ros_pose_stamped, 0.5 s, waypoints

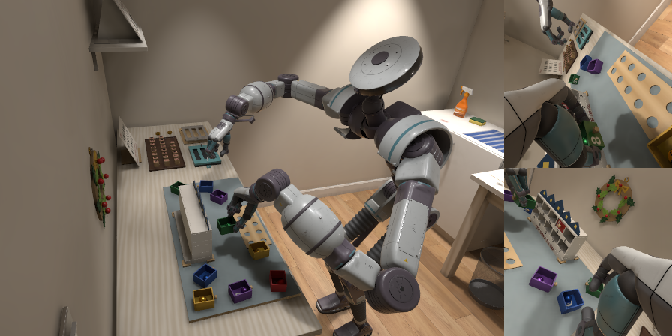R 659 -330 152, 12 7 -99, 85 50 14, 18, tips 24 32 133, 25 85 135, 9 55 92. L 700 98 131, 44 4 -90, -10 100 0, 27, tips 22 -26 153, 23 -89 155, 8 -56 78. Base. Camera 972 1014 909, -29 -81 -51, -95 31 5
right_pose: {position: {x: 0.6590, y: -0.3297, z: 0.1524}, orientation: {x: 0.494, y: 0.866, z: 0.062, w: 0.036}}
right_gripper: {position: 0.0178}
right_thumb: {thumb_x: 0.0239, thumb_y: 0.0316, thumb_z: 0.1335}
right_index: {index_x: 0.0253, index_y: 0.0849, index_z: 0.1354}
right_middle: {middle_x: 0.0087, middle_y: 0.0547, middle_z: 0.0924}
left_pose: {position: {x: 0.6995, y: 0.0983, z: 0.1307}, orientation: {x: -0.047, y: 0.973, z: 0.009, w: 0.224}}
left_gripper: {position: 0.0266}
left_thumb: {thumb_x: 0.0221, thumb_y: -0.0257, thumb_z: 0.1531}
left_index: {index_x: 0.0226, index_y: -0.0892, index_z: 0.1546}
left_middle: {middle_x: 0.0084, middle_y: -0.0562, middle_z: 0.0783}
base: {forward: 0.0000, left: 0.0000, turn_left: 0.000}

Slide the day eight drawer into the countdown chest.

right_pose: {position: {x: 0.6592, y: -0.3301, z: 0.1522}, orientation: {x: 0.495, y: 0.866, z: 0.062, w: 0.036}}
right_gripper: {position: 0.0177}
right_thumb: {thumb_x: 0.0239, thumb_y: 0.0318, thumb_z: 0.1334}
right_index: {index_x: 0.0259, index_y: 0.0846, index_z: 0.1347}
right_middle: {middle_x: 0.0087, middle_y: 0.0547, middle_z: 0.0925}
left_pose: {position: {x: 0.7236, y: 0.1141, z: 0.1355}, orientation: {x: -0.014, y: 0.974, z: 0.002, w: 0.224}}
left_gripper: {position: 0.0116}
left_thumb: {thumb_x: 0.0237, thumb_y: -0.0439, thumb_z: 0.1498}
left_index: {index_x: 0.0250, index_y: -0.0716, index_z: 0.1504}
left_middle: {middle_x: 0.0084, middle_y: -0.0562, middle_z: 0.0782}
base: {forward: 0.0000, left: 0.0001, turn_left: 0.000}
